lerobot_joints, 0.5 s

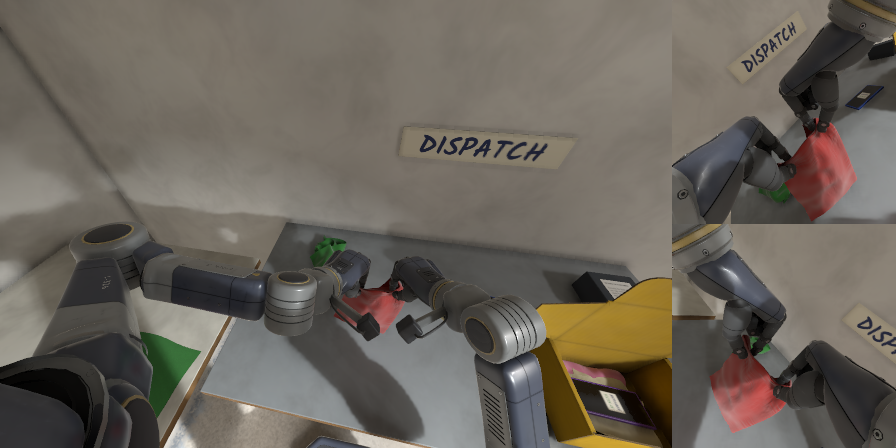R joints 23 14 -39 131 17 -86 3, 427 -60 228, 24 20 -95, 86 41 31, 0, tips 15 37 125, 16 52 126, 6 45 62, -10 43 56, -22 42 51. L joints 37 79 -99 128 23 -71 79, 424 16 227, 27 -16 -95, -87 37 -32, 0, tips 17 -33 124, 17 -50 125, 7 -45 63, -10 -42 56, -22 -42 51. Torso joints 617. Base. Head 10 42. Camera 115 15 685, 73 13 -67, 17 -98 0
{"right_j1.pos": 22.7, "right_j2.pos": 14.4, "right_j3.pos": -38.7, "right_j4.pos": 130.6, "right_j5.pos": 17.5, "right_j6.pos": -85.8, "right_j7.pos": 2.7, "right_grip.pos": 0, "right_thumb_x.pos": 15.2, "right_thumb_y.pos": 37.4, "right_thumb_z.pos": 125.2, "right_index_x.pos": 16.4, "right_index_y.pos": 52.5, "right_index_z.pos": 125.9, "right_middle_x.pos": 6.1, "right_middle_y.pos": 44.9, "right_middle_z.pos": 62.4, "right_ring_x.pos": -10.2, "right_ring_y.pos": 43.2, "right_ring_z.pos": 56.0, "right_little_x.pos": -22.0, "right_little_y.pos": 41.6, "right_little_z.pos": 51.0, "left_j1.pos": 37.3, "left_j2.pos": 79.2, "left_j3.pos": -99.2, "left_j4.pos": 128.5, "left_j5.pos": 22.5, "left_j6.pos": -70.7, "left_j7.pos": 79.4, "left_grip.pos": 0, "left_thumb_x.pos": 16.6, "left_thumb_y.pos": -33.3, "left_thumb_z.pos": 124.5, "left_index_x.pos": 16.9, "left_index_y.pos": -49.5, "left_index_z.pos": 125.0, "left_middle_x.pos": 6.7, "left_middle_y.pos": -45.1, "left_middle_z.pos": 62.6, "left_ring_x.pos": -9.8, "left_ring_y.pos": -42.4, "left_ring_z.pos": 56.1, "left_little_x.pos": -21.9, "left_little_y.pos": -41.9, "left_little_z.pos": 51.2, "t1.pos": 617.0, "forward.pos": 0.0, "left.pos": 0.0, "turn_left.pos": 0.0, "pan.pos": 10.0, "tilt.pos": 42.1}

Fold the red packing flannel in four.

{"right_j1.pos": 16.1, "right_j2.pos": 21.0, "right_j3.pos": -41.3, "right_j4.pos": 138.8, "right_j5.pos": 11.4, "right_j6.pos": -95.2, "right_j7.pos": 11.1, "right_grip.pos": 0, "right_thumb_x.pos": 16.2, "right_thumb_y.pos": 51.2, "right_thumb_z.pos": 120.6, "right_index_x.pos": 18.5, "right_index_y.pos": 38.9, "right_index_z.pos": 120.9, "right_middle_x.pos": 6.1, "right_middle_y.pos": 44.9, "right_middle_z.pos": 62.8, "right_ring_x.pos": -10.7, "right_ring_y.pos": 42.7, "right_ring_z.pos": 55.4, "right_little_x.pos": -21.3, "right_little_y.pos": 40.9, "right_little_z.pos": 51.6, "left_j1.pos": 39.0, "left_j2.pos": 84.6, "left_j3.pos": -93.1, "left_j4.pos": 138.4, "left_j5.pos": 27.0, "left_j6.pos": -78.0, "left_j7.pos": 78.9, "left_grip.pos": 0, "left_thumb_x.pos": 16.4, "left_thumb_y.pos": -44.0, "left_thumb_z.pos": 121.1, "left_index_x.pos": 19.2, "left_index_y.pos": -39.7, "left_index_z.pos": 121.1, "left_middle_x.pos": 6.7, "left_middle_y.pos": -44.3, "left_middle_z.pos": 63.1, "left_ring_x.pos": -9.9, "left_ring_y.pos": -42.6, "left_ring_z.pos": 55.9, "left_little_x.pos": -21.4, "left_little_y.pos": -41.6, "left_little_z.pos": 51.4, "t1.pos": 617.2, "forward.pos": 0.1, "left.pos": 0.2, "turn_left.pos": 0.0, "pan.pos": 10.0, "tilt.pos": 42.1}
